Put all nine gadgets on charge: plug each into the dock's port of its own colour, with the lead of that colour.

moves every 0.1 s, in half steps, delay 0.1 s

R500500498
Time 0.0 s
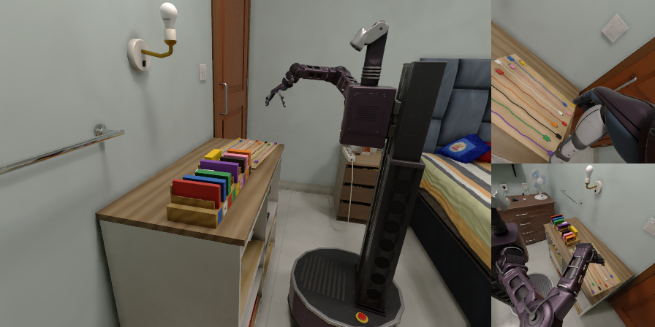C520 R543546607500600500408500539081t513490603i518589604m503590605r489590602l476588586e629508618

hold
Ri501500500r500491501l500498501
Rm501500500r500464495l502480506
Ri502500500m502500500r502446473l505455497
Rr502455456l506448474
Rl504465460
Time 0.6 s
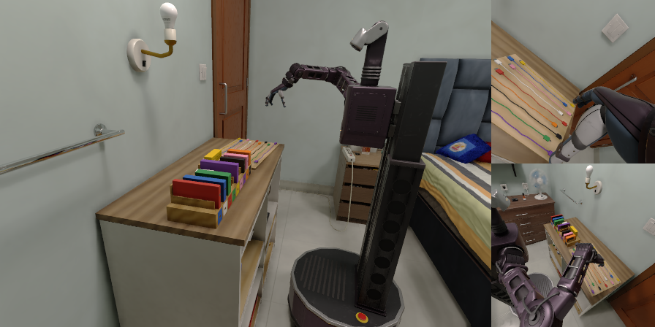C520 R543546607500600500408500539081t513490603i519589604m504590605r489555597l478567591e629508618

Rr501496480
Rl500499487
Rr500500498l501500498
R500496498r500501496l500501497
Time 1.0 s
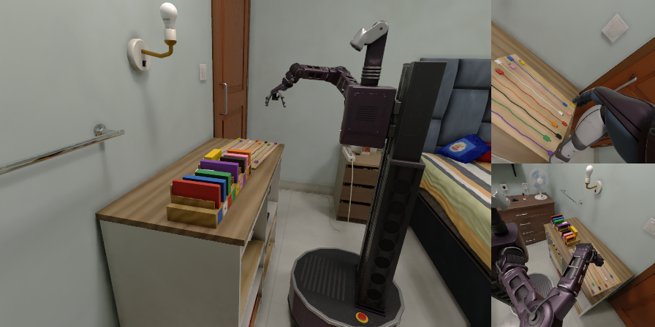C520 R543546607500600500408500539081t513489603i520589604m505590605r492533559l482532553e629508618

R500488498r500501497l500501497e502490500
R500478496e502480500
R500470496r500500499e502472502
R500460498e502464502
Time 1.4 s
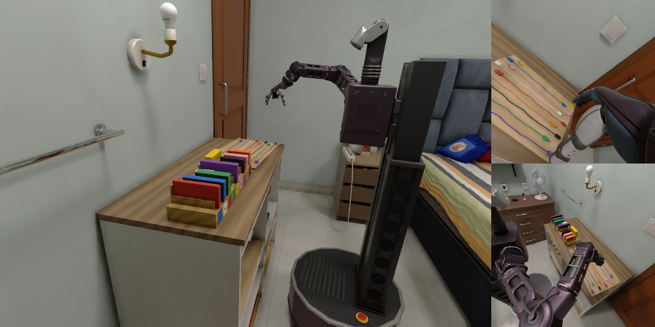C520 R543544607500600500408500539081t513489603i520589604m505590605r492534556l482533550e629506618

R502452498e502458500
R502450498e502458500
R500452498e500458500
R500456498e500458500
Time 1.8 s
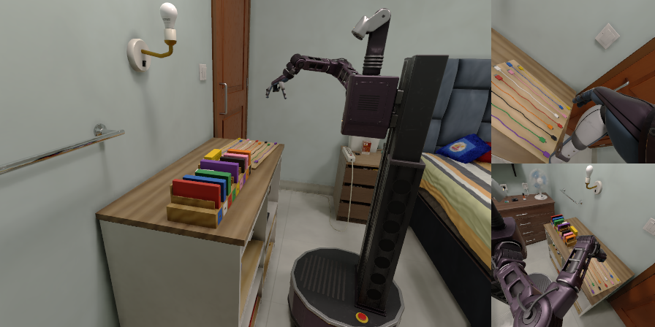C520 R543534607500600500408500539081t513489603i520589604m505590605r492534556l482533550e629497618

R500458498e502460500
R500460498e502462500
R500462496e500464500
R500464496e500464500
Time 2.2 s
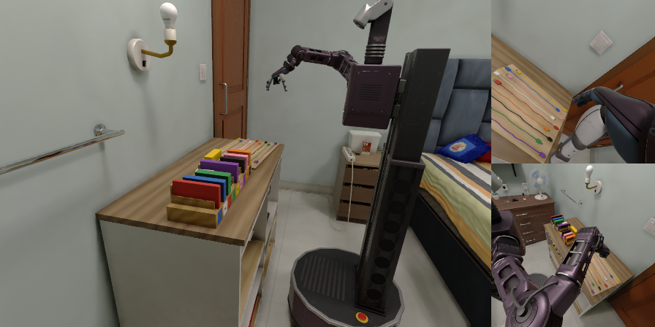C520 R543525607500600500408500539081t513489603i520589604m505590605r492534556l482533550e629488618

R500464498e502464502
R500458498e502460502
R500452498e502456500
R500456496e502460500
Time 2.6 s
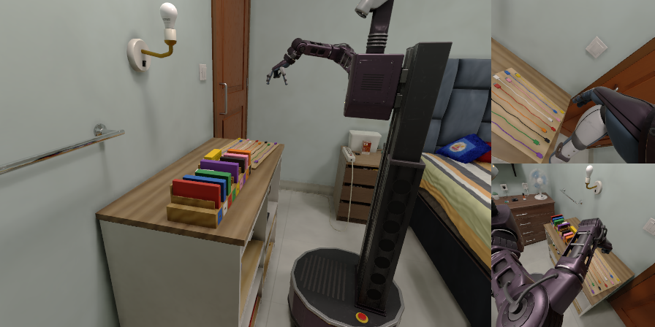C520 R543516607500600500408500539081t513489603i520589604m505590605r492534556l482533550e629480618

R500462496e502464500
R500466498e502466502
R500462498e502464502
R500458498e502460502
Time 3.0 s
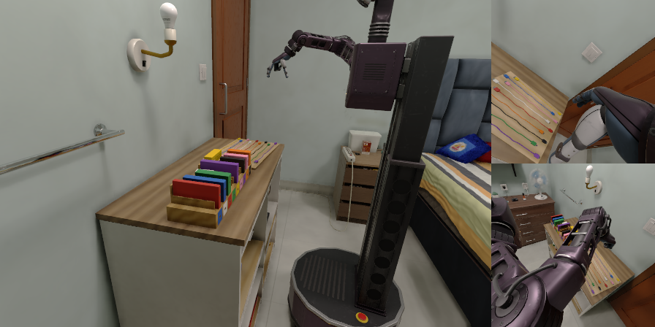C520 R543508607500600500408500539081t513489603i520589604m505590605r492534556l482533550e629471618

R500458496e502458500
R500458496e502460500
R502460498e502464500
R502464498e502466502
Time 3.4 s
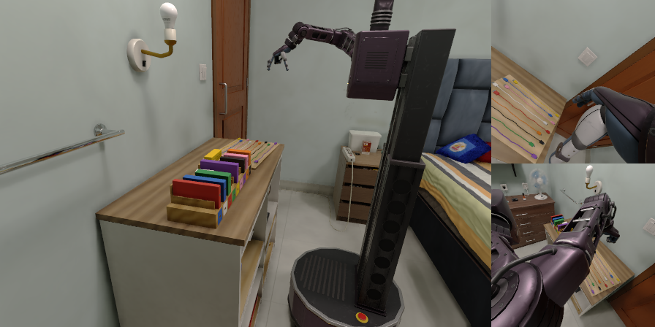C520 R543499607500600500408500539081t513489603i520589604m505590605r492534556l482533550e629462618

R500462498e502462502
R500464498e502460502
R500472496e502466502
R500482496e502480502
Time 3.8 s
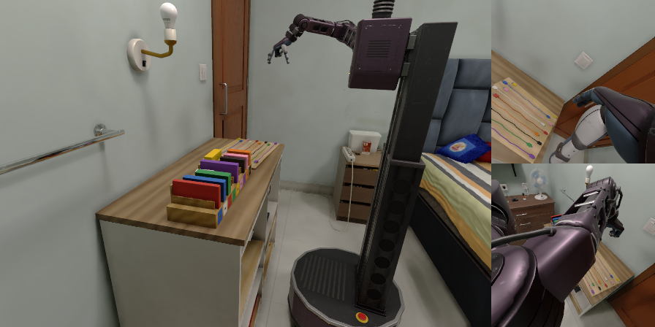C520 R543491607500600500408500539081t513489603i520589604m505590605r492534556l482533550e629453618

R500492498
hold
hold
hold
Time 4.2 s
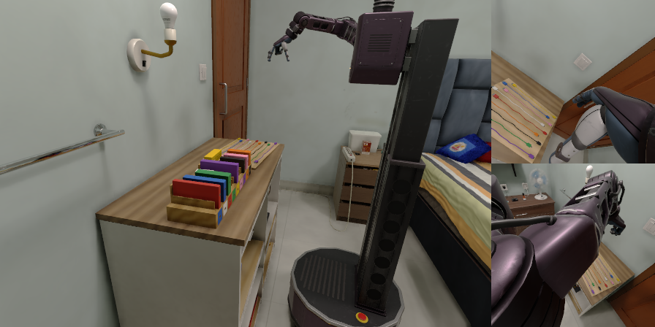C520 R543489607500600500408500539081t513489603i520589604m505590605r492534556l482533550e629451618

hold
B500502501
B502508505
B504517510
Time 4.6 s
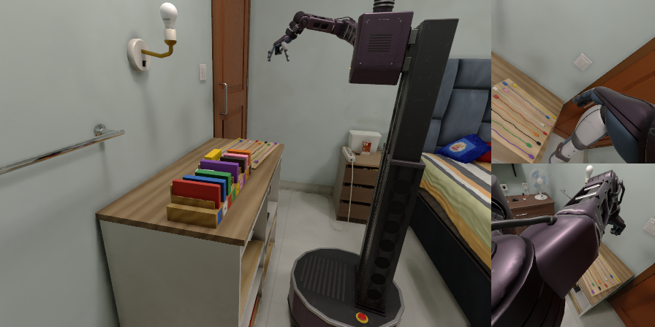C520 R543489607500600500408500538081t513489603i520589604m505590605r492534556l482533550e629451618

B506526514
B508534519
B509541523
B510549527
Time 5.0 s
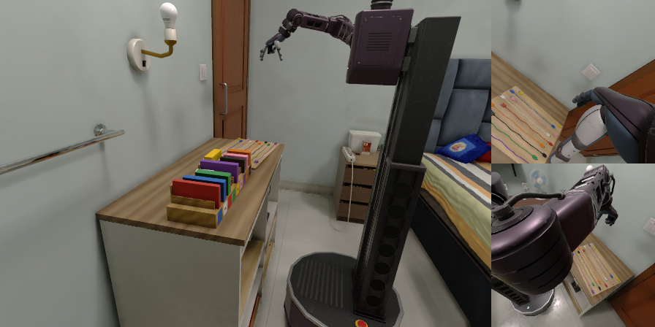C520 R530489592500600500406500534081t513489603i520589604m505590605r492534556l482533550e618450609

B511555531
B512560534
B513563536
B513566537
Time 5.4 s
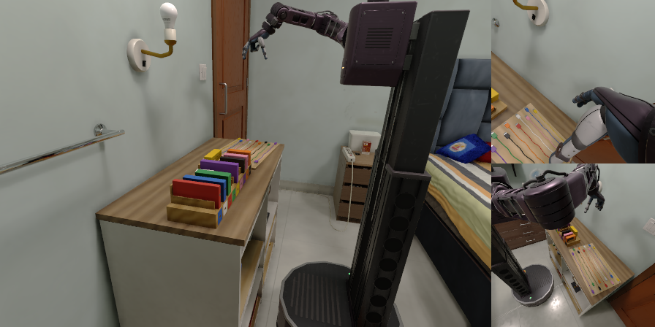C520 R508489561500600500403500525081t513489603i520589604m505590605r492534556l482533550e595451588

B513567538
B513567538
B514567538
B513564536
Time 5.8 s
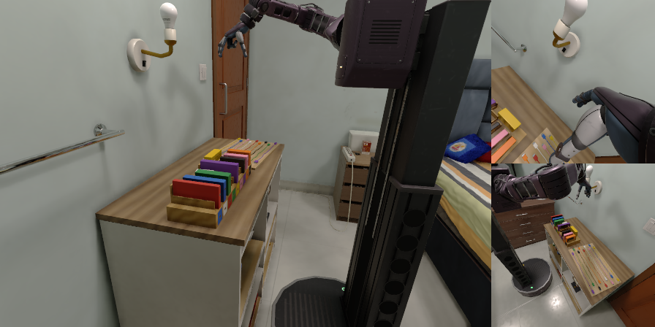C520 R485489521500600500401500513081t513489603i520589604m505590605r492534556l482533550e569451558

B513561534
B512558532
B511552529
B509546526
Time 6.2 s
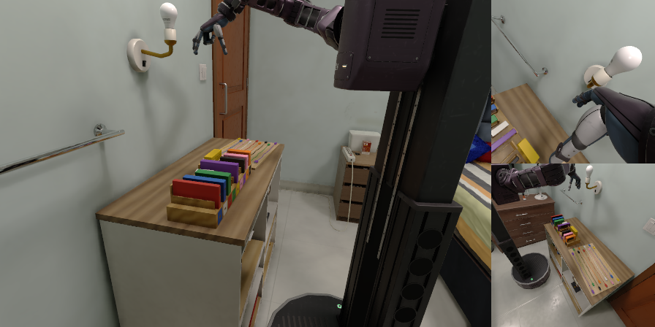C520 R469489483500600500400500503081t513489603i520589604m505590605r492534556l482533550e548451528

B508538522
B507530518
B505522513
B503514507
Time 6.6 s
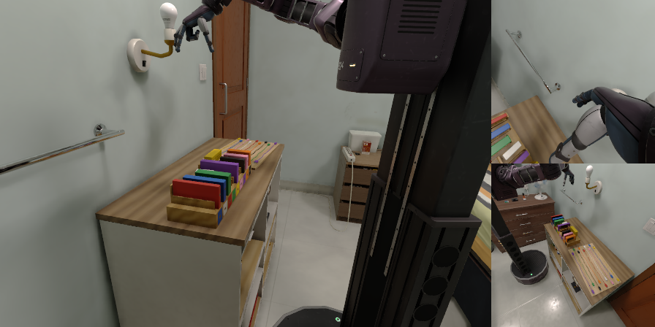C520 R462489460500600500400500497081t513489603i520589604m505590605r492534556l482533550e537451508

hold
hold
hold
hold
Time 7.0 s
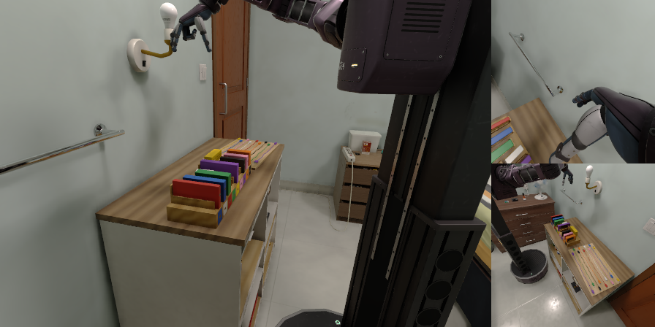C520 R461489458500600500400500496081t513489603i520589604m505590605r492534556l482533550e535451504

hold
hold
R500502498
R500510502500502500500
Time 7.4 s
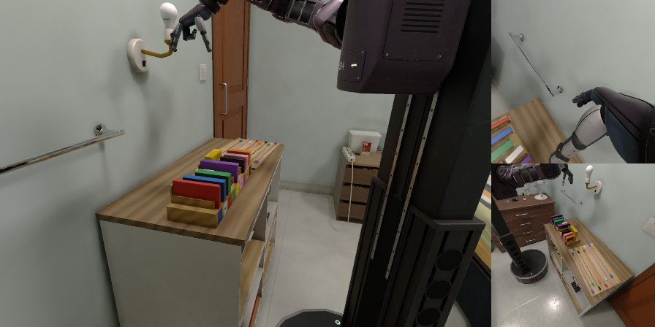C520 R461489457500600500400500496081t513489603i520589604m505590605r492534556l482533550e535451504

R498524504500504498500
R497540506502506498500
R497556508504508498500e495530507
R499572512504510498500e495538509
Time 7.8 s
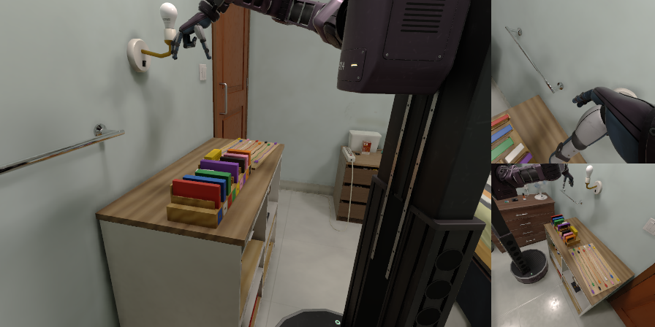C520 R460495459501600501400501499081t513489603i520589604m505590605r492534556l482533550e534452504

R504584514504512498500e495544509
R510592515504514500500e499548510
R516602518504514500500e503552510
R524606517504512500500e507552509
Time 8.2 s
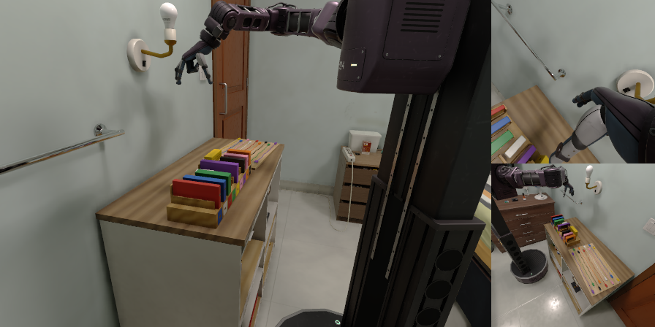C520 R462514462503600503400503509081t513489603i520589604m505590605r492534556l482533550e533462506

R534608518504512500500e511554509
R544606517504512502500
R552604516502512502500
R560596513500510502500
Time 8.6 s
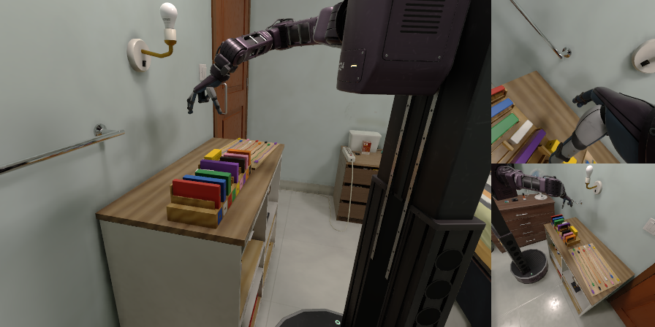C520 R469538467503600506402502518081t513489603i520589604m505590605r492534556l482533550e535472508

R566588512500508502500e537544510
R570576510500506502500e539542509
R573568507500506502500e539530509
R571558501498504502500e535522508
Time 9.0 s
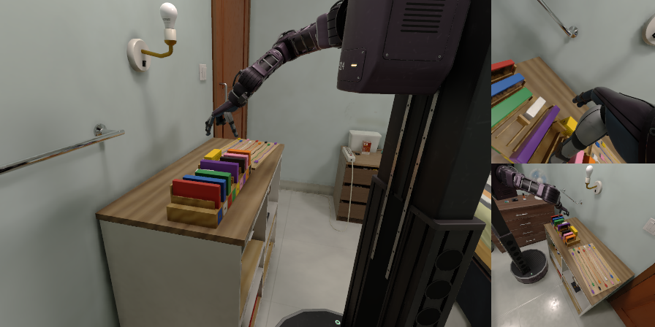C520 R484556469502600505403501524081t513489603i520589604m505590605r492534556l482533550e542481510

R568546500496502502500
R562536498496500502500
R556528497496500500500
R548522496496500500500
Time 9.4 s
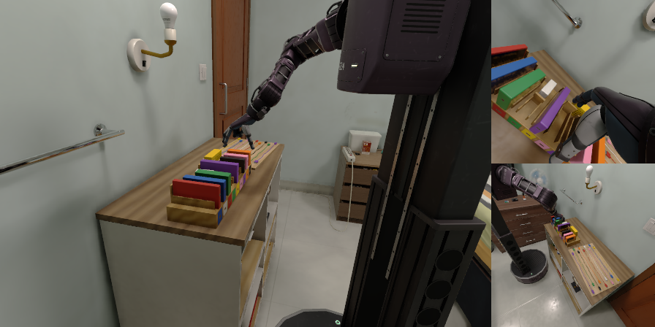C520 R498566470500600503403499525081t513489603i520589604m505590605r492534556l482533550e549484511

R540516495496500500500
R528510497
R518506498
hold
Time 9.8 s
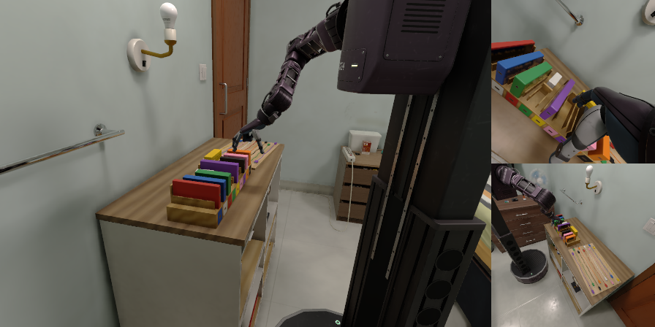C520 R505569469500600500403500525081t513489603i520589604m505590605r492534556l482533550e552484512

hold
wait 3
R500498496
hold
hold
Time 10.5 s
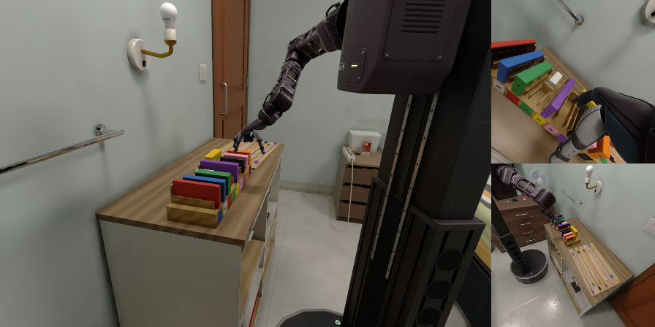C520 R506569469500600500403500525081t513489603i520589604m505590605r492534556l482533550e552484512

R458504487500498500500t500502501i500498501m500498500
R418510476500496500500t500505501i500493501m500495500
R398512472500494500500
R400512472500494500500t500505501m500495500
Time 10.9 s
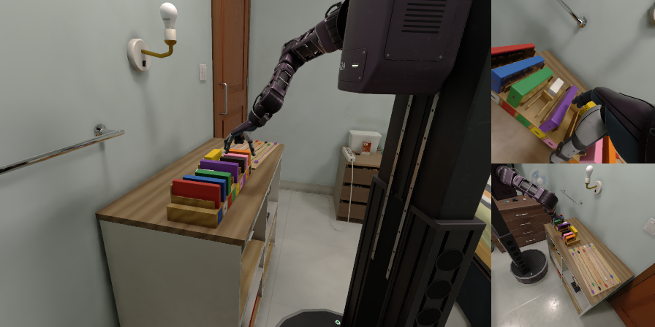C520 R492571465500600500403500522078t513494604i520583606m505586605r492534556l482533550e543489509

R402512474500494500500t500507501i500499500m500498500
R406512475500494500500t500518501i500494501m500492500r500500498l500500498e434514468
R421518477500494500500t500505501i500497500m500497500r500500499l501500500
R437526481t500496499i500501500m500499500r500500501
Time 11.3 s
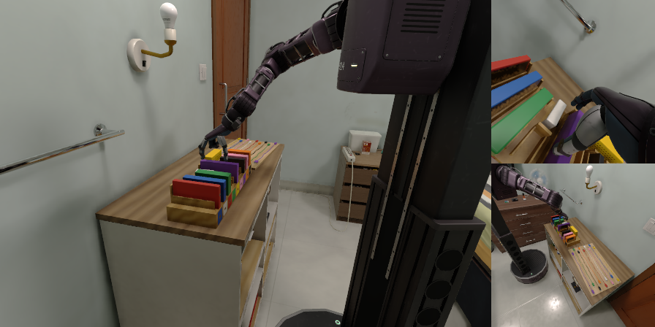C520 R474573461501600500402501518063t513504606i520579606m505580605r492534555l482533549e532492504

R464540488500498502500m500503500r500500501l500500501
R489548493
R500540498
R502524498
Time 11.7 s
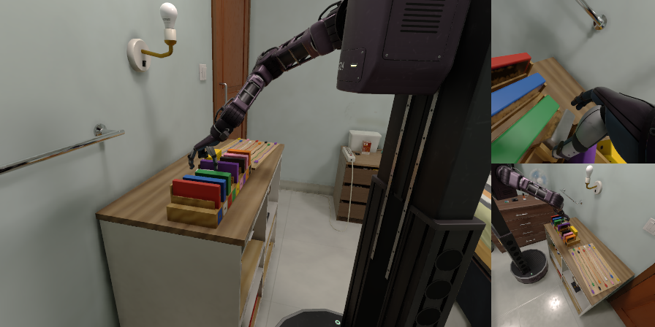C520 R467583459500600500401500517072t513497604i520582606m505582605r492534555l482533550e524498497

R502514498
R502508498
hold
hold
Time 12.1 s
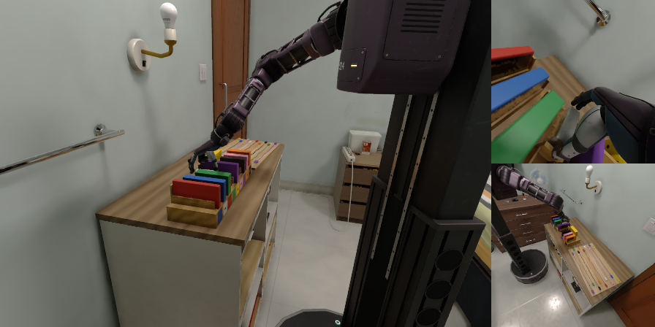C520 R467585459500600500401500517073t513497604i520582606m505582605r492534555l482533550e524500497

R500500500
hold
hold
R502500498
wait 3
R502500500
Rt499500501
hold
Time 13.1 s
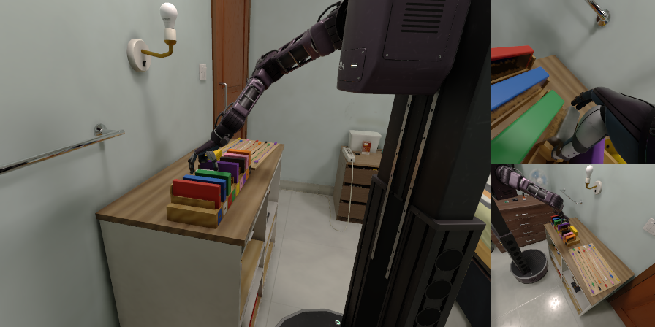C520 R467585459500600500401500517073t513497604i520582606m505582605r492534555l482533550e524500497

R502500498
hold
Rt500502499i500496500m500495500
Rt500501499
Rt500501499m500495500
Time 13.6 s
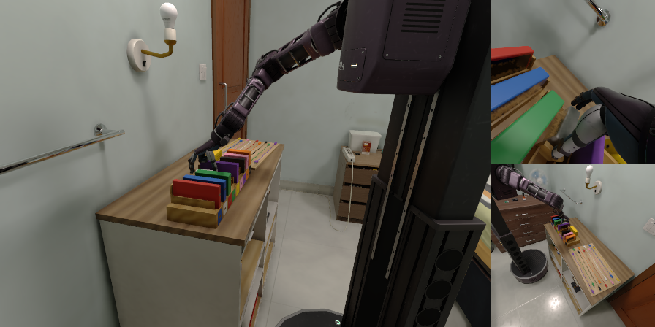C520 R467585459500600500401500517071t513497605i520581606m505582605r492534555l482533550e524500497

Rt500504500i500497500m500495500
Rt500505500i500497500m500495500
Rt500506500i500496500m500495500
Rt500501500i500497500m500495500
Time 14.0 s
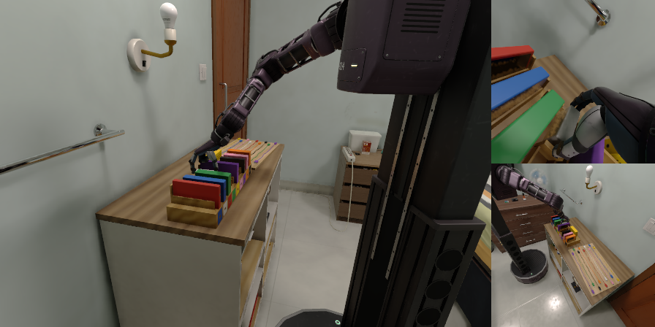C520 R467585459500600500401500517064t513499604i520576606m505575605r492534555l482533550e524500497

Ri500497500m500495500
Ri500497500m500498500
Ri500496500m500501500
hold
Ri500496500
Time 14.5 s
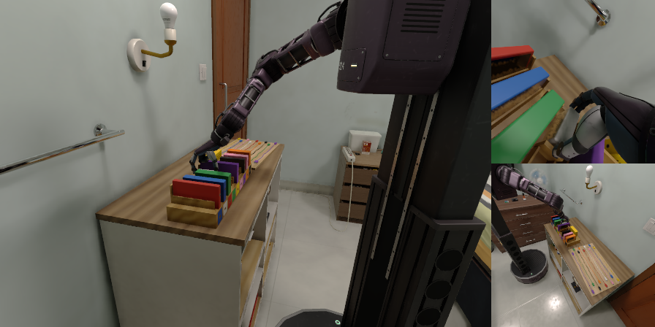C520 R467585459500600500401500517061t513498604i520571606m505572605r492534555l482533550e524500497

Rt500508501i500499500m500496500
Rt500520501i500494500m500491499r500500498l501500498
Rt501530498i499489498m500487497
Rt502532498i499487499m500487497r500500497
Rt502531497i499487498m500487497l501500498
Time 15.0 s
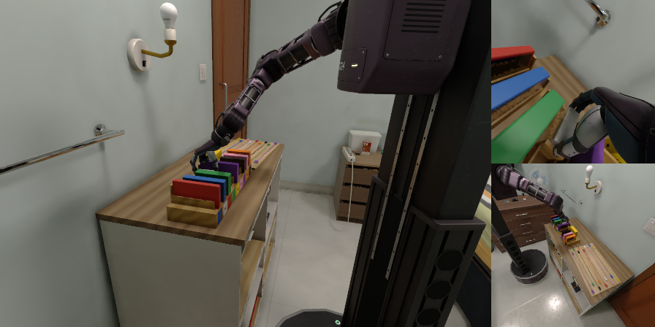C520 R468585459500600500401500517057t513500605i520570605m505569605r492534554l482533548e524500497

Rt502531497r500500498
Rr500500498l500500498
Rr500500498l500500498
hold
Rr500500498l500500498
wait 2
R498466498r500501498l500501499
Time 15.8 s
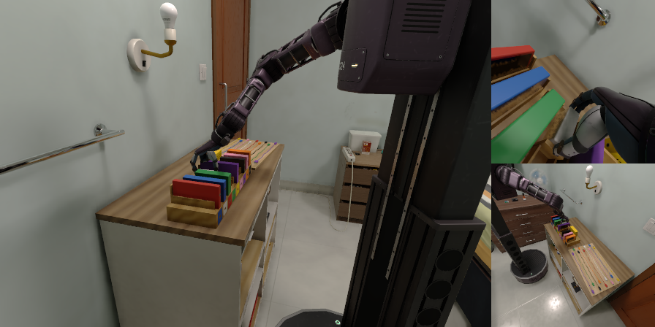C520 R468585459500600500401500517056t513500605i520569605m505569605r492533549l482533544e524500497

R498434498e509460521
R500420498e511454523
R504422498500496500500e517460522
R506436497500486500500e521464522
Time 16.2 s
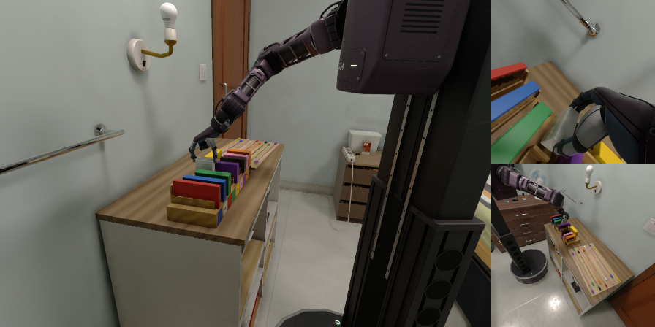C520 R467572459500600500401500517056t513501605i520570605m505570605r492534548l482534543e526494500

R508452497500476500500t502530497r499501499l500501499
R512472497500464500500
R514488496500454500500
R515496494500448500500
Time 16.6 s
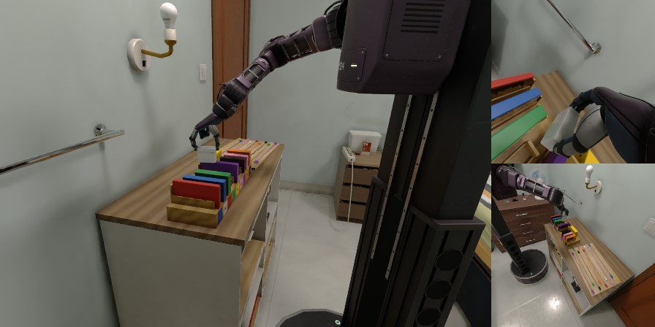C520 R469564459500600500400500495056t513501605i520570605m505570605r491535547l482535543e530487504

R515500494500446500500
R515500494500444500500
R515500494500444498500
R515498494500446500500
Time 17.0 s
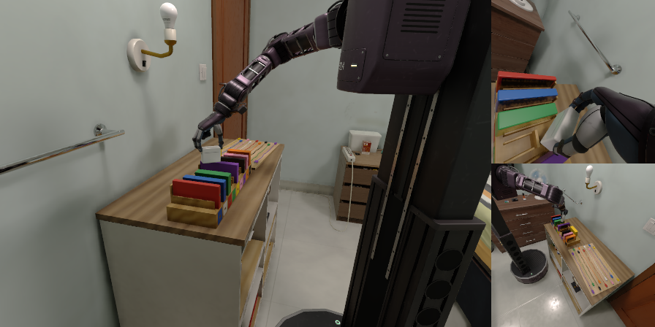C520 R473564458500600500410500456056t513501605i520570605m505570605r491535547l482535542e534484507

R515498494500448500500
R513500494502452500500e479472492
R510500497502456502500e494496497
R513500494500456500500e506518501
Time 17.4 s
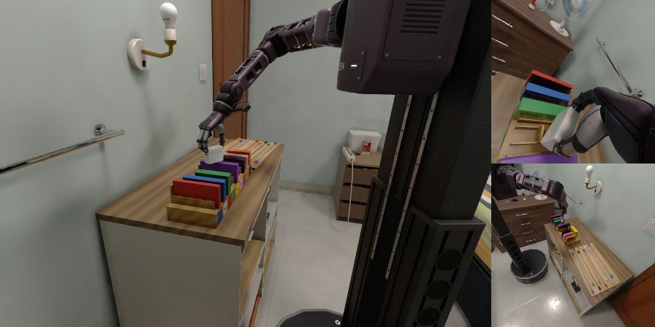C520 R475564457500600501435501424056t513501605i520570605m505570605r491535547l482535542e531478506

R517498492500450498500
R519498492500446500500
R517498492498444500500
R515498492498442500500
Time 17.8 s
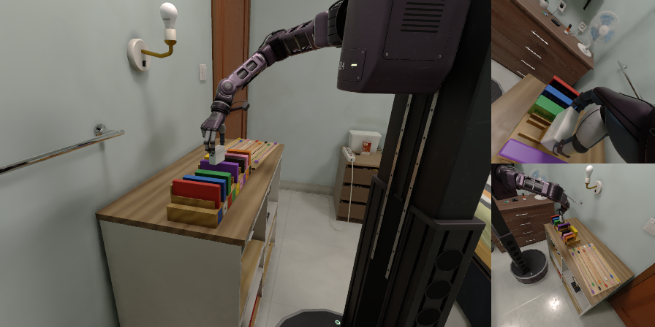C520 R478564457500600501464501407056t513501605i520570605m505570605r491535547l482535542e531481506

R515498492500442500500
R517498494502444502500
R518500496502446502500
R515500494500446500500e472504483
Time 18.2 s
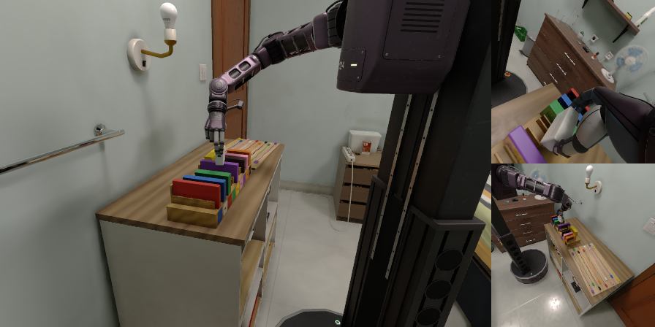C520 R482563455499600500506500400056t513501605i520570605m505570605r491535547l482535542e528484504

R513500494500444498500e467500480
R512498497500444500500
R510498497502444500500
R509500495502444500500e467496476
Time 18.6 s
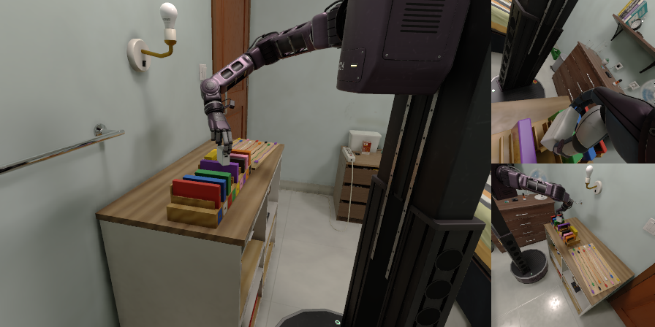C520 R484564455500600500546500411056t513501605i520570605m505570605r491535547l482535542e522485500

R507498495500446500500e465494474
R507498495500446500500
R510500497502446500500
R510500497500446500500e473492475
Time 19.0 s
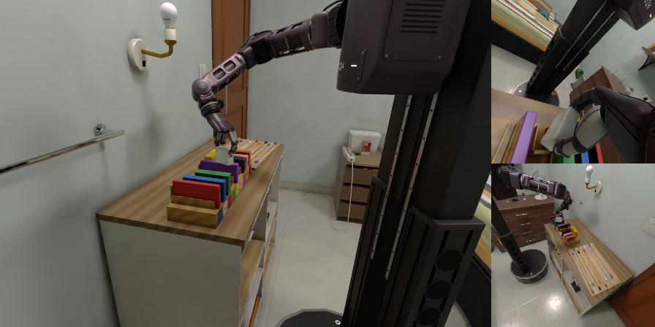C520 R486564454499600500578500437056t513501605i520570605m505570605r491535547l482535542e515484495

R510502497498448502500e471486475
R508506499496454502500e477488481
R508516503491466505500e493502493
R507524507485480506500e506512503
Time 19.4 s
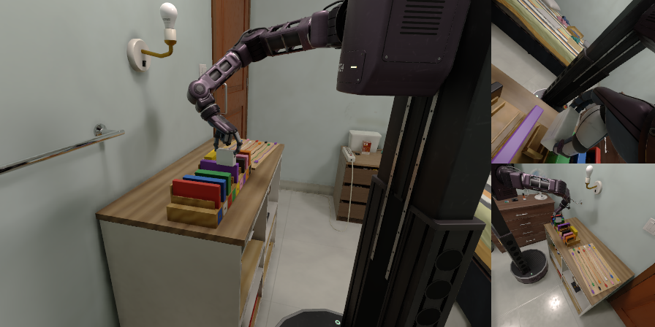C520 R487565454498600497595500469056t513501605i520570605m505570605r491535547l482535542e509483490

R507534509477490507500e518522512
R507540511473498507500t501529497r500501500e524528517
R506542513471500508500e524532515
R505536511475500507500e517528510
